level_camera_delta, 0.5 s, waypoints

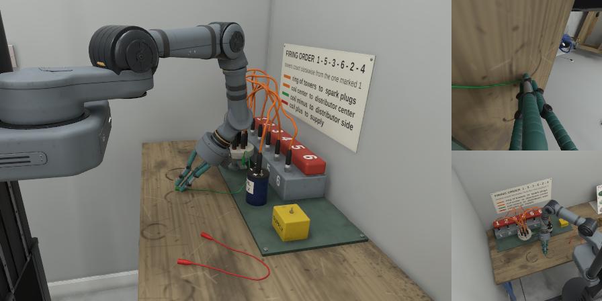R -132 493 919, -60 80 3, -44 -30 -85, 14. Base. Camera 515, 1 37 93, 100 -3 0

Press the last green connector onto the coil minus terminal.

R512368535478522463494 B500500500
